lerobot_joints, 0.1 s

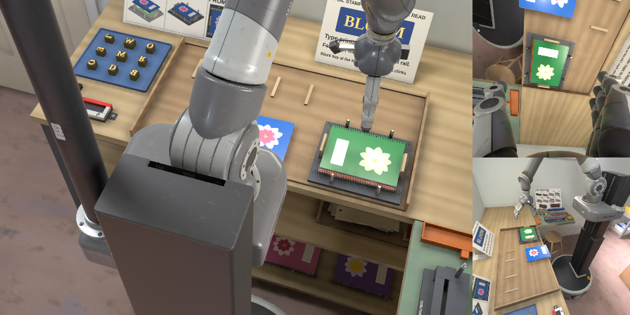R joints 9 34 -18 114 10 36 -57, 518 -209 275, 4 -3 -100, 99 13 4, 152, tips 0 -97 173, 30 94 176, 0 94 176, -30 94 176. Torso joints 974. Base. Camera -468 -213 1303, 56 19 -81, 31 -95 -1
{"j1.pos": 9.3, "j2.pos": 34.5, "j3.pos": -17.8, "j4.pos": 114.5, "j5.pos": 9.7, "j6.pos": 35.6, "j7.pos": -56.5, "grip.pos": 100, "thumb_x.pos": 0.0, "thumb_y.pos": -96.7, "thumb_z.pos": 173.4, "index_x.pos": 30.3, "index_y.pos": 94.1, "index_z.pos": 176.1, "middle_x.pos": 0.0, "middle_y.pos": 94.2, "middle_z.pos": 176.0, "ring_x.pos": -30.3, "ring_y.pos": 94.0, "ring_z.pos": 176.3, "t1.pos": 973.9, "forward.pos": 0.0, "left.pos": 0.0, "turn_left.pos": 0.0}

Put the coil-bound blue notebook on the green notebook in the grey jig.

{"j1.pos": 12.6, "j2.pos": 31.9, "j3.pos": -9.5, "j4.pos": 124.8, "j5.pos": 17.7, "j6.pos": 15.6, "j7.pos": -64.2, "grip.pos": 100, "thumb_x.pos": 0.0, "thumb_y.pos": -96.7, "thumb_z.pos": 173.3, "index_x.pos": 30.3, "index_y.pos": 94.3, "index_z.pos": 176.3, "middle_x.pos": 0.0, "middle_y.pos": 94.2, "middle_z.pos": 176.0, "ring_x.pos": -30.3, "ring_y.pos": 94.1, "ring_z.pos": 176.3, "t1.pos": 973.7, "forward.pos": 0.1, "left.pos": 0.0, "turn_left.pos": 0.0}
